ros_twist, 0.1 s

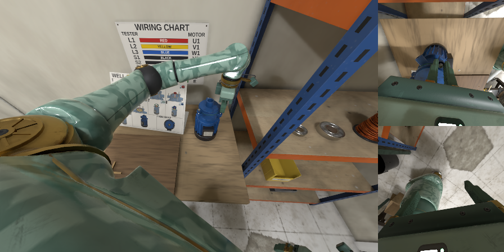R 258 -288 -13, 0 -1 -100, -12 -99 1, 110. L 548 172 213, 0 0 -100, -94 -34 0, 14. Base. Head 36 50. Camera 121 45 592, 52 38 -77, 59 -81 0

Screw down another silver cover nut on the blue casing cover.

right_twist: {linear: {x: 0.000, y: 0.000, z: 0.000}, angular: {x: 0.00, y: 0.00, z: 0.00}}
right_gripper: {position: 0.110}
left_twist: {linear: {x: 0.010, y: 0.001, z: -0.003}, angular: {x: -0.04, y: 0.06, z: 0.55}}
left_gripper: {position: 0.000}
cmd_vel: {linear: {x: 0.000, y: 0.000}, angular: {z: 0.00}}
head: {pan: 0.00, tilt: 0.00}
